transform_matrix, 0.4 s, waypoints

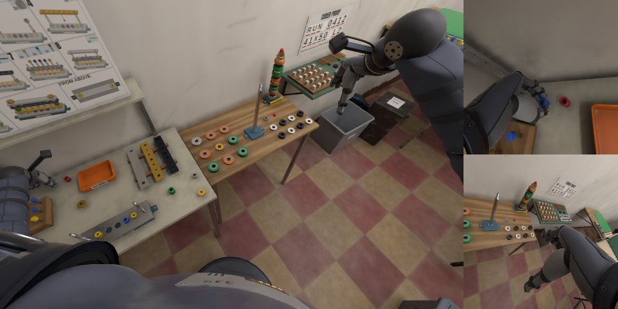R 600 -197 1188, 0 0 -100, 100 0 0, 96, tips 15 -12 123, 21 106 124, 4 106 125, -13 107 122, -28 104 102. L 324 795 831, 8 -3 -100, -30 -95 0, 12, tips 15 -32 124, 23 -60 126, 6 -60 125, -10 -40 61, -21 -40 55. Base. Camera 122 14 1520, 57 10 -82, 18 -98 0
right matrix: 0.000 1.000 -0.002 0.600 1.000 0.000 -0.001 -0.197 -0.001 -0.002 -1.000 1.188; gripper: 0.096; thumb: 0.015 -0.012 0.123; index: 0.021 0.106 0.124; middle: 0.004 0.106 0.125; ring: -0.013 0.107 0.122; little: -0.028 0.104 0.102
left matrix: 0.949 -0.302 0.085 0.324 -0.301 -0.953 -0.026 0.795 0.089 0.000 -0.996 0.831; gripper: 0.012; thumb: 0.015 -0.032 0.124; index: 0.023 -0.060 0.126; middle: 0.006 -0.060 0.125; ring: -0.010 -0.040 0.061; little: -0.021 -0.040 0.055
base: 0.000 0.000 0.000

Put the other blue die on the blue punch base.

right matrix: 0.000 1.000 0.000 0.599 1.000 0.000 0.000 -0.197 0.000 0.000 -1.000 1.188
left matrix: 0.889 -0.451 0.081 0.297 -0.449 -0.893 -0.043 0.701 0.092 0.002 -0.996 0.848; gripper: 0.000; thumb: 0.016 -0.040 0.122; index: 0.023 -0.056 0.124; middle: 0.006 -0.056 0.124; ring: -0.010 -0.041 0.057; little: -0.021 -0.041 0.052
base: -0.001 0.000 0.000
